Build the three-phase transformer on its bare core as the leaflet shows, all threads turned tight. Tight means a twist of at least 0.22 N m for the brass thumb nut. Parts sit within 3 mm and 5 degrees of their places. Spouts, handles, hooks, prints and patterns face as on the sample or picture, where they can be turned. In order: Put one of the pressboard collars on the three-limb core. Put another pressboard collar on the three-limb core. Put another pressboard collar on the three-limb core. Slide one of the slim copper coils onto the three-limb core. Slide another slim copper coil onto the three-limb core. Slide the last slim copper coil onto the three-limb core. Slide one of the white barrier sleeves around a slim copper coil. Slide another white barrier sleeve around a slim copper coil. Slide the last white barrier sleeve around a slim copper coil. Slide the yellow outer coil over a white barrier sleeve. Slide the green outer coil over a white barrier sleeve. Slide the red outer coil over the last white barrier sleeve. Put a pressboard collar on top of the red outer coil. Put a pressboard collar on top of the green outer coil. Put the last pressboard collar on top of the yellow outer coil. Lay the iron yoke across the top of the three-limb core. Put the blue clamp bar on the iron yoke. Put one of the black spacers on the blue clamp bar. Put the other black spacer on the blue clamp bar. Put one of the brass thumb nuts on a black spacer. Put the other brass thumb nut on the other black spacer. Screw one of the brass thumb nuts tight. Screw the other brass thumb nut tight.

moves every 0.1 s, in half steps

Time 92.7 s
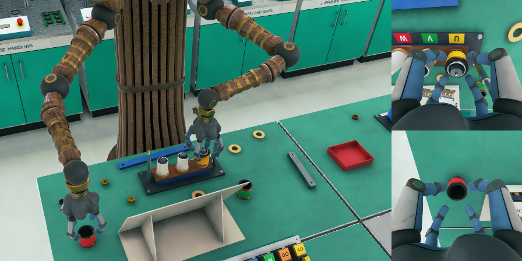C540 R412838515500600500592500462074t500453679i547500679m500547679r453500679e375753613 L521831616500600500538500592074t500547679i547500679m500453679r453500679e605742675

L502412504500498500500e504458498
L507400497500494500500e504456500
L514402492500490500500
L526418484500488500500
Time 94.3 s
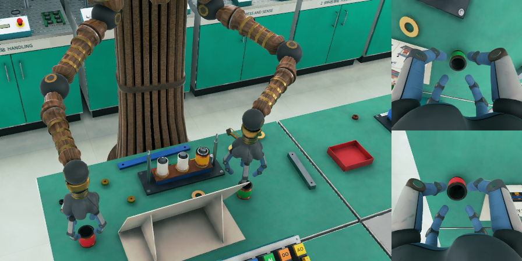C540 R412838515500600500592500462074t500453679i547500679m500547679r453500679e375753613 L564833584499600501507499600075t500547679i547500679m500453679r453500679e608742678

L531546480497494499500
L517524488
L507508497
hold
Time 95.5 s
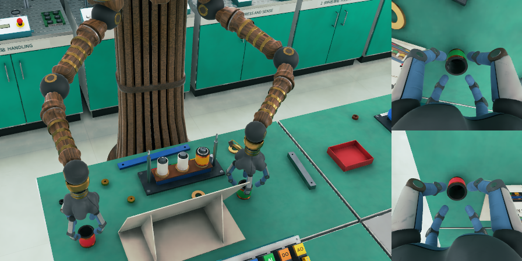C540 R412838515500600500592500462074t500453679i547500679m500547679r453500679e375753613 L567844582500600500505500600075t500547679i547500679m500453679r453500679e605749677

L501530502t500491500i492500500m500508500r508500500
L501522502t500488500i488500500m500511500r512500500
L499514503t500498499i497500499m500503499r503500499
Lt500496498i492500497m500507497r508500497
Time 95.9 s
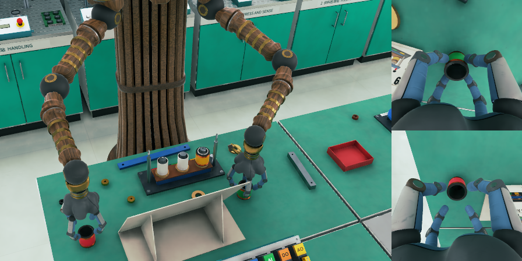C540 R412838516500600500592500462074t500453679i547500679m500547679r453500679e375753613 L567849582500600500505500600059t500539678i539500678m500460678r461500678e604752677

Lt500492496i488500495m501511495r511500495
Lt500490497i486500495m500514496r514500495
hold
Lt500492497
L499496503
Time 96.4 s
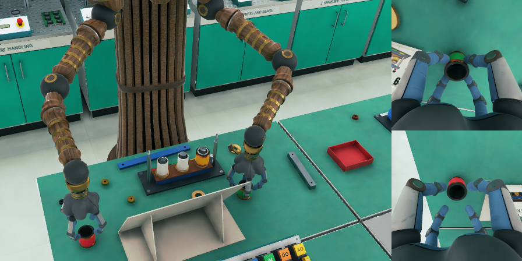C540 R412838516500600500592500462074t500453679i547500679m500547679r453500679e375753613 L567849582500600500505500600055t500537678i537500678m500462678r463500678e604752677

L495484504500504500500m500512495
L488464507500508500500
L471440513498510501500
L454422520500512500500
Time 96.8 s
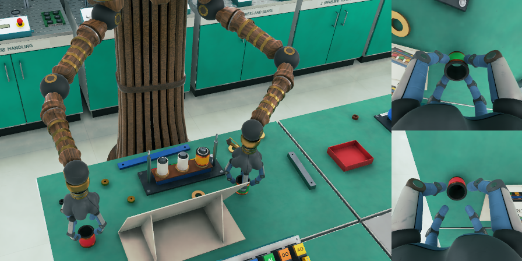C540 R412838515500600500592500462074t500453679i547500679m500547679r453500679e375753613 L562841584500600499511501599055t500537678i538500678m500462678r463500678e606748677

L440418527500514500500
L431420528500514500500
L426424530502512499500
L423428529503510501500e486474482
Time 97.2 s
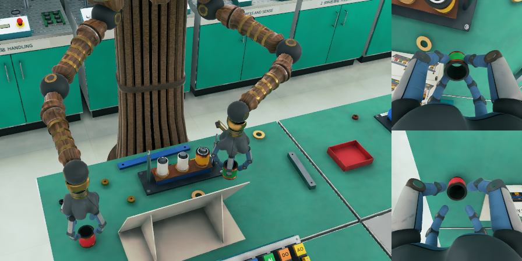C540 R412838515500600500592500462074t500453679i547500679m500547679r453500679e375753613 L547825590501600500521500598055t500537678i538500678m500462678r463500678e606739676

L418436532501510502500
L415442535501510502500
L413448536500510500500
L409454536500510500500
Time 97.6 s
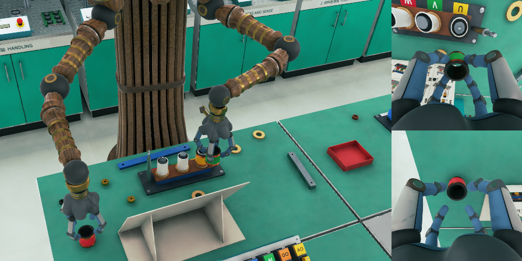C540 R412838515500600500592500462074t500453679i547500679m500547679r453500679e375753613 L528813597501600499528501596055t500537678i538500678m500462678r463500678e603733672

L405468537503510501500
L405480537503512501500
L409496538501512502500
L417508534501510502500
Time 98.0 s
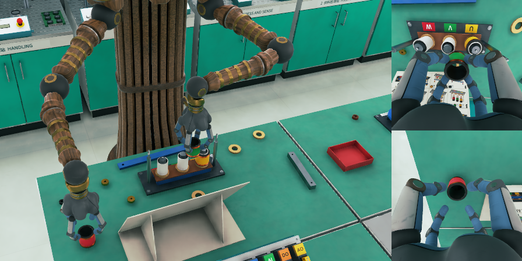C540 R412838515500600500592500462074t500453679i547500679m500547679r453500679e375753613 L507811604500600500536500593055t500537678i538500678m500462678r463500678e594731664

L440514527501506502500
L462512519500504500500e478524485
L484506509e488520492
L495500504499502503500e494506496
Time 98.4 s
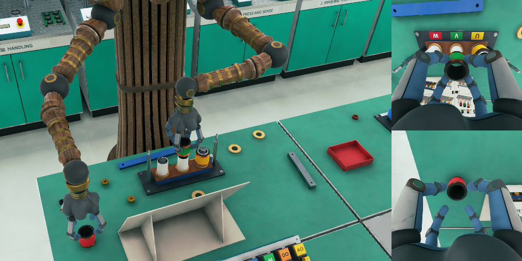C540 R412838515500600500592500462074t500453679i547500679m500547679r453500679e375752613 L500814607501600500538500592055t500537678i538500678m500462678r463500678e589734661

hold
hold
L502508504
L503518501
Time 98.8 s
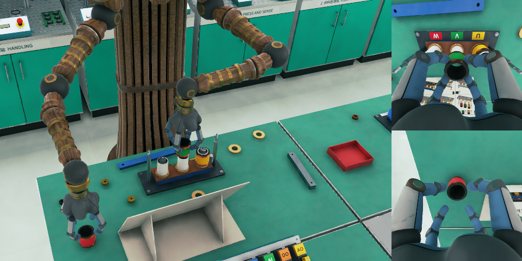C540 R412838515500600500592500462074t500453679i547500679m500547679r453500679e375753613 L500816607500600500539500592055t500537678i538500678m500462678r463500678e589734661

L503520501
L503512501i487498495
L502510504
L502508504
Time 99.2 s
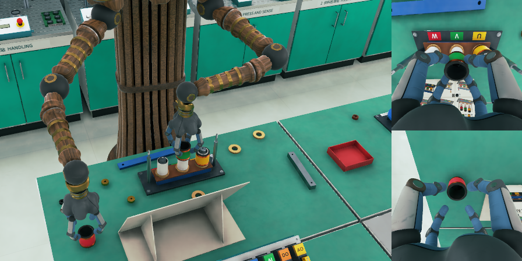C540 R412838515500600500592500462074t500453679i547500679m500547679r453500679e375753613 L500820607500600500539500592055t500537678i538500678m500462678r463500678e589736661

hold
hold
hold
R502512505e519502494 L500516504
R502530505 L502536504
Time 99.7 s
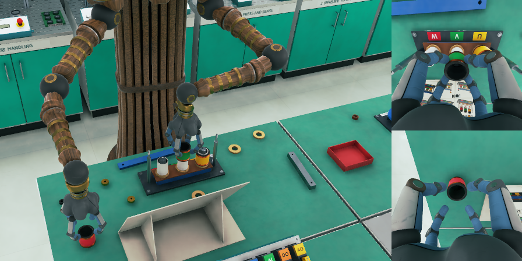C540 R412838515500600500592500462074t500453679i547500679m500547679r453500679e375753613 L500820607500600500539500592055t500537678i538500678m500462678r463500678e589738661

R502538504 L501548502
R500536504t500502500i497500500m500497500r502500500 L503544501
R500528504t500508500i492500500m500492500r508500500 L502542504
R502520504t500506500i495500500m500495500r505500500 L502536504t500494498i490499497m500510497r509500497
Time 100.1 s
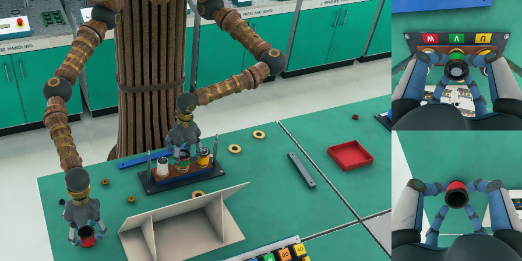C540 R412847516500600500592500462068t500456679i544500679m500544679r455500679e377757613 L500833607500600500539500592055t500537678i538500678m500462678r463500678e588743661

R502510504t500503499i494500498m500494498r506500498 L500520504t500498499i497500499m500503499r503500499
R502504504t500501500i498500500m500498500r502500500 L501504502t500501500i501500500m500499500r499500500
Rt500504500i496500500m500496500r504500500 L501502502t500501500m500499500r499500500
R502498504t500503501i502500501 Lt500502500i502500500m500498500r498500500
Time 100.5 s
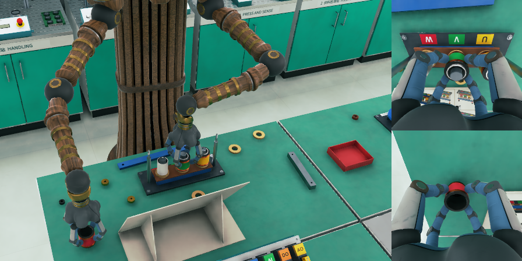C540 R412849516500600500592500462059t500460679i540500679m500539678r461500678e378758613 L500835607500600500539500592058t500539678i539500678m499461678r461500678e588745661

Rt500499500m500496500r504500500 Lt500502500i502500500m500498500r498500500
Rt500502499i496500499m500497499r503500499 Lt500506500i506500500m500494500r494500500
Rt500507497i489500497m500491497r508500497 Lt500507500i507500500m500494500r494500500
Rt500511496i484500495m500487495r513500495 Lm500495500r494500500
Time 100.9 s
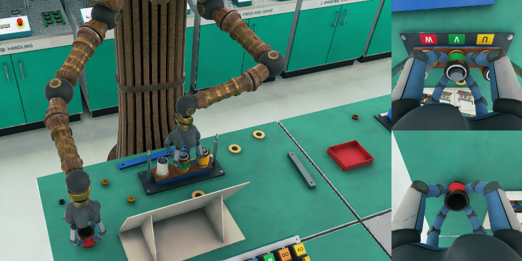C540 R412849516500600500592500462057t500461679i539500679m500538679r463500678e378758613 L500836607500600500539500592069t500545678i544500678m499456678r456500678e588745661

Ri486500495m500486495r513500495 L502492504i503500501m501497501r497500501
R502494504 L502476504t500501501
R502490504 L501458502
R502472505 L501446502500498500500e498482496
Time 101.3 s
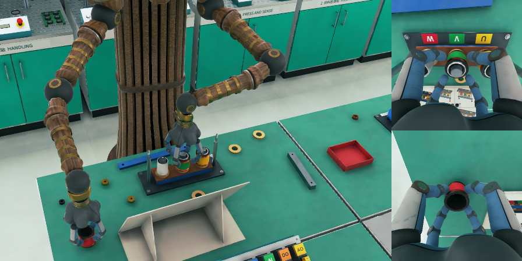C540 R412849516500600500592500462056t500462678i538500679m500537678r463500678e378758613 L500833607500600500539500592075t500547679i547500679m500453679r453500679e588742661

R508450508m500487494 L503442507502496499500t500497500i497500500m500503500r503500500
R518426516 L507446521500490500500t500496499i495500499m500505499r505500499
R532412528e483462496 L513450536500484500500t500493498i490500497m500510497r510500497
R548410540e483458496 L527452556500482500500t500498499i497500499m500503499r503500499
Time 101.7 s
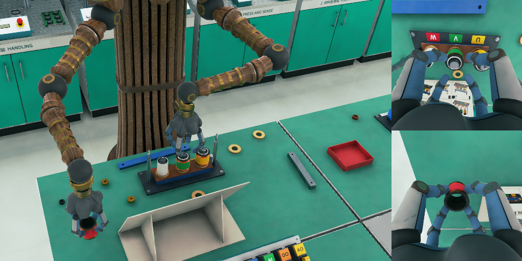C540 R416836518500600500592500462056t500462678i538500679m500537678r463500678e372752614 L501820610500600500532500595065t500543678i542500678m500458678r458500678e592737663

R561418550e488468499 L541456574500484500500t500501501i502500501m500498501r498500501
R568428555e495478498 L552466584500484500500
R571436558e502478495 L559476585502486499500
R574446564t500510496i487498495m500487495e505484496 L565486583503488501500
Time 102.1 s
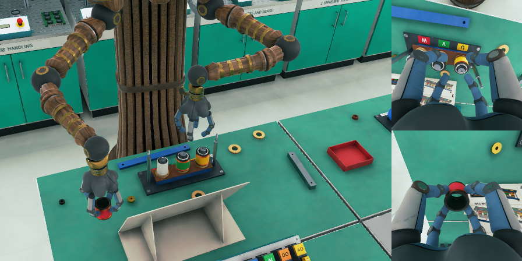C540 R430821530500600499592500462055t500462678i538500679m500537678r463500678e367745615 L512812627500600499520501598068t500544679i543500679m500457679r457500679e605733674

R577452567e510484493 L570496581503488501500
R578456568e518488490 L575506576502490499500
R579458570e518492492 L578512573502490499500
R579464570e524494490 L579518570502492499500
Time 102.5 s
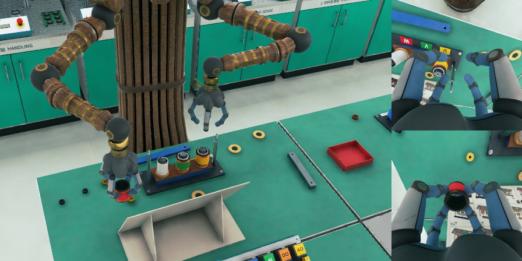C540 R444813542500600499592500461055t500462678i538500679m500537678r463500678e367743614 L525812641500600499513501599068t500544679i544500679m500456679r456500679e620732692

R578468573e529494487 L581524565502492499500
R577474576e528498490 L581530561502492499500
R575476576e532498488 L581534556502492499500
R574480579e534498487 L581538554502494499500
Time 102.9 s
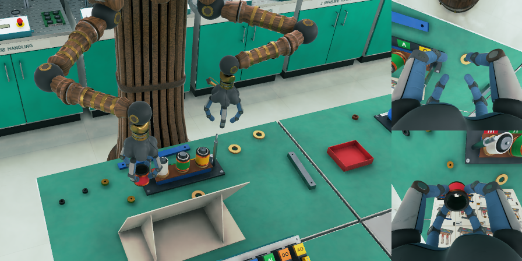C540 R461807558500600499592500461055t500462678i538500679m500537678r463500678e372741612 L543818655500600499507501600068t500544679i544500679m500456679r456500679e631734715

R570484581e532498488 L582540552502494499500
R566488585 L583542549500494500500
R558494588 L581544545499494498500
R548502590 L582546543499494498500
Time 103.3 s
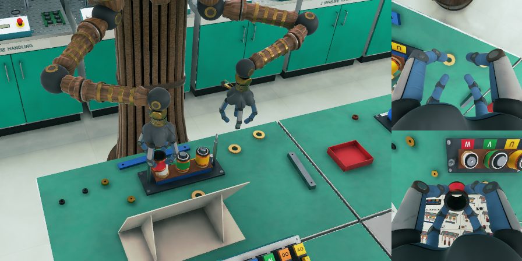C540 R476805575500600499592500461055t500462678i538500679m500537678r463500678e378742610 L561828665499600500503500600068t500544679i544500679m500456679r456500679e636737739

R536510587e520514496 L580548539500494500500e504510588
R514518577e505516502 L580550537502494499500e502518580
R496522565e492520506 L579550535501496497500
R483522545e482520508 L570548530499496498500
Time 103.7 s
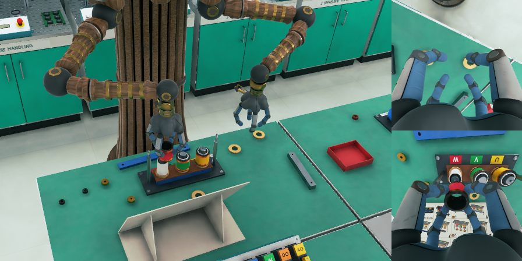C540 R482809593500600499592500462055t500462678i538500679m500537678r463500678e379745611 L579839674499600500498500600068t500544679i544500679m500456679r456500679e637739758

R480516529 L559542524499496498500
R485508515 L546532519
L534522513499498498500
L519512509
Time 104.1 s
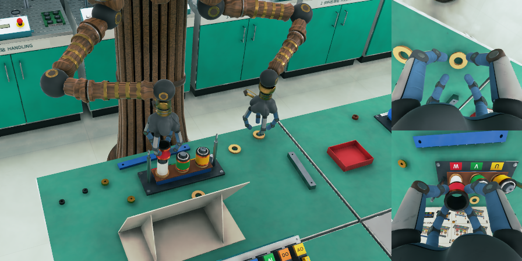C540 R479812599500600500592500462055t500462678i538500679m500537678r463500678e376748612 L592848679500600500496500600068t500544679i544500679m500456679r456500679e636741767

hold
hold
hold
hold
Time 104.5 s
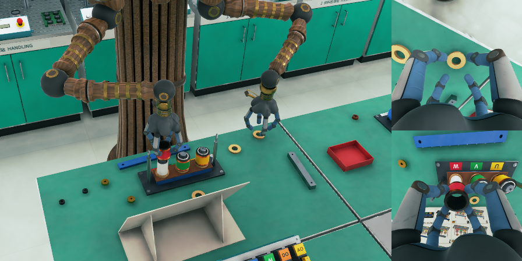C540 R479812598500600500592500462055t500462678i538500679m500537678r463500678e376747612 L594849679500600500496500600068t500544679i544500679m500456679r456500679e636741768

R496496502
R494498501 L496498500
L494496501
R496496500
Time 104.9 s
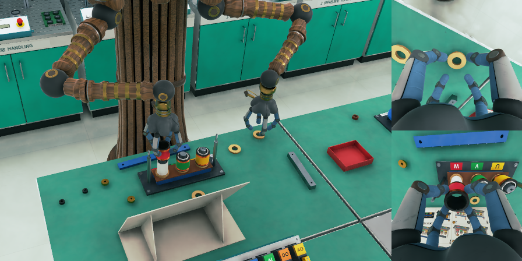C540 R479813598500600500592500462055t500462678i538500679m500537678r463500678e375748612 L593849679500600500496500600068t500544679i544500679m500456679r456500679e636741767

hold
L498498501
hold
R496506502i487497495
R496520500
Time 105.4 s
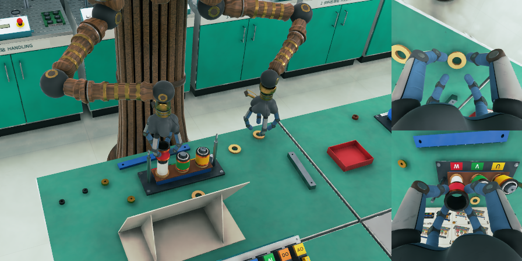C540 R479814598500600500592500462055t500462678i538499679m500537678r463500678e375748612 L593848679500600500496500600068t500544679i544500679m500456679r456500679e636741767

R497524499
R497520499
R496514502
R496512502
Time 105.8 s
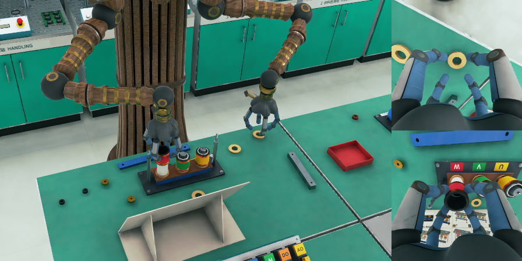C540 R479819598500600500592500462055t500462678i538499679m500537678r463500678e375751613 L593849679500600500496500600068t500544679i544500679m500456679r456500679e636741767

R496506502
hold
hold
R499514503e506504499
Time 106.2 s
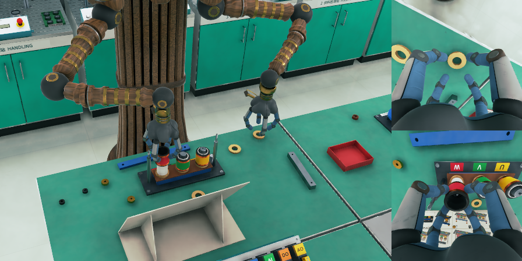C540 R479820598500600500592500462055t500462678i538499679m500537678r463500678e375752613 L593848679500600500496500600068t500544679i544500679m500456679r456500679e636741767

R499536503e505516502
R498546501e504524505
R498546501e504526505
R496542502e504522505
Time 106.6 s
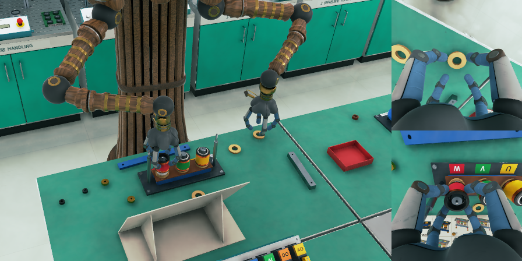C540 R479831598500600500592500462055t500462678i538499679m500537678r463500678e376757614 L593849679500600500496500600068t500544679i544500679m500456679r456500679e636741767

R497536503t500508497i490499496m500491496r510499496
R496520502t500503499i497500499m500497499r503500499
R498506501t500499500i501500500m500501500r499500500
R498500501m500501500r499500500
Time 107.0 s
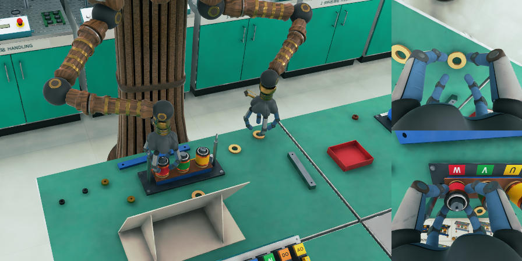C540 R479835598500600500592500462058t500460679i540500679m500538678r462500678e376759615 L593848679500600500496500600068t500544679i544500679m500456679r456500679e636740767

Rt500498500i502499500m500502500r498500500
Rt500498500i502500500m500502500r498500500
Rt500494500i506500500m500506500r493500500
Rt500494500i506500500m500507500r492500500
Rm500506500
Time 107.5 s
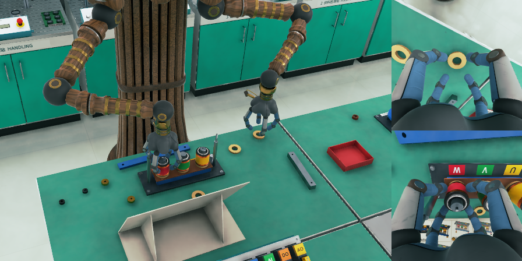C540 R479836598500600500592500462069t500455679i545499679m500543678r456500678e376760615 L593849679500600500496500600068t500544679i544500679m500456679r456500679e636741767

Rt500498500
R498486501i501501500m500502500
R498466501
R496446502
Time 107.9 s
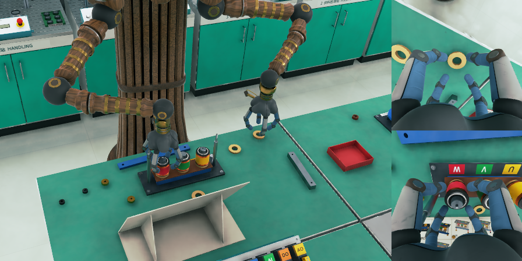C540 R479832597500600500592500462075t500453679i547500679m500547678r453500679e375758614 L593849679500600500496500600068t500544679i544500679m500456679r456500679e636741767

R497436503e502466490
R504440498e506464489
R512454493i499500500
R529468485t500501500r501500500
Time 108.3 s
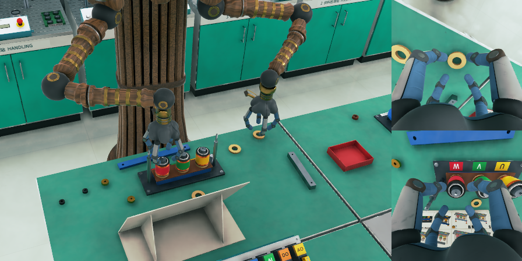C540 R480820597500600500592500462075t500453679i547500679m500547678r453500679e377751612 L593848679500600500496500600068t500544679i544500679m500456679r456500679e636741767

R548478475t500504499i494500498m500495499r505500499
R565492465t500502500i498500500m500498500r502500500
R577512457t500502500i497500500m500498500r502500500
R579534457t500505498i493500498m500493498r507500498e590508487
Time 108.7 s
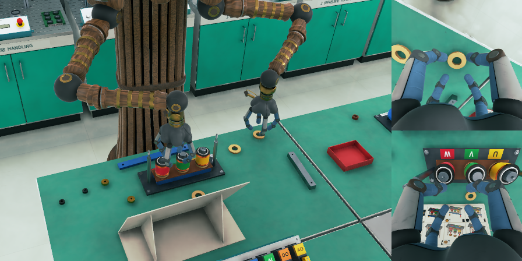C540 R491818591500600501592500462070t500455678i544500678m500545678r455500678e391750608 L593848679500600500496500600068t500544679i544500679m500456679r456500679e636741767

R576550460t500501500i499500500m500499500r501500500e586514493
R569564463t500504499i495500498m500494498r506500498e581528500
R560576467t500498502i504500502m500503502r497500502e576534504
R551580471t500498501e569534507
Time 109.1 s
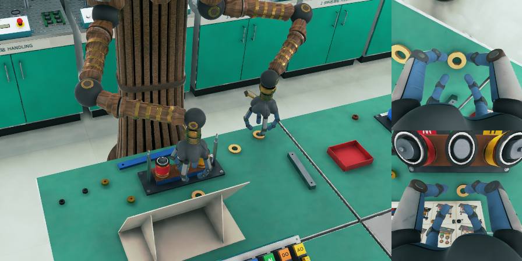C540 R510832581499600501592501462062t500459678i540500677m500541677r460500677e409755608 L593849679500600500496500600068t500544679i544500679m500456679r456500679e636741767

R544580476
R531568482
R519552489
R508528494
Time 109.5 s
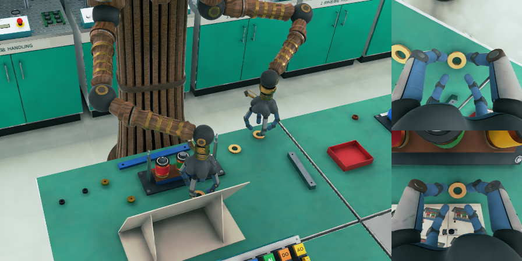C540 R517846577499600501592501462068t500456679i543500679m500544679r456500679e420761610 L593849679500600500496500600068t500544679i544500679m500456679r456500679e636740767

R500512500
hold
hold
R498502501
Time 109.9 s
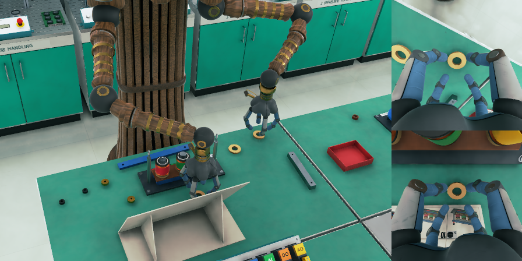C540 R518849576500600500592500462068t500456679i543500679m500544679r456500679e420762610 L593848679500600500496500600068t500544679i544500679m500456679r456500679e636741767

R498522501
R498542501
R498546501e515520509
R496536502t500503500i497500500m500497500r504500500e513512505
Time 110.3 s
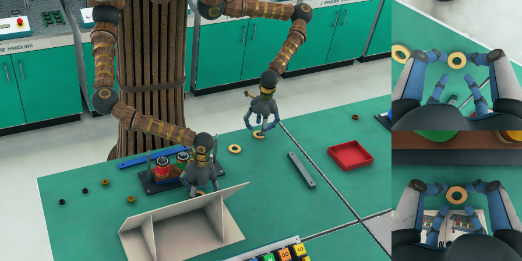C540 R518856576500600500592500462068t500456679i543500679m500544679r456500679e421766612 L593848679500600500496500600068t500544679i544500679m500456679r456500679e636741767

R496518502t500505500i494500500m500494500r506500500
R496506502t500505500
Rt500505500i494500500m500495500r506500500
Rt500505500i495500500m500495500
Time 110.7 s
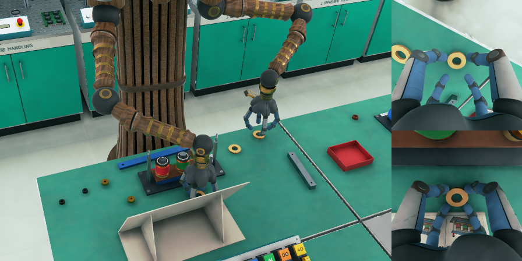C540 R518858576500600500592500462058t500461679i539500679m500539679r461500679e422766612 L593848679500600500496500600068t500544679i544500679m500456679r456500679e636741767

Rt500503499i495500498m500495498r505500498
hold
R499504503
R497488503
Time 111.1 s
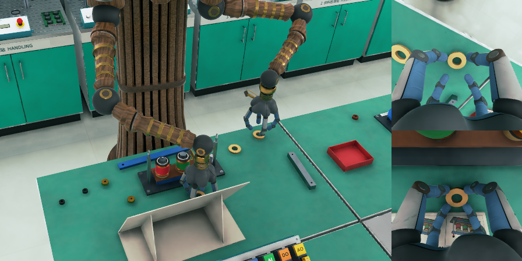C540 R518858576500600500592500462054t500463678i537500678m500537678r463500678e422766612 L593849679500600500496500600068t500544679i544500679m500456679r456500679e636741767

R495466504
R491436504
R484416509m500497499e479464487
R472410517e469458485
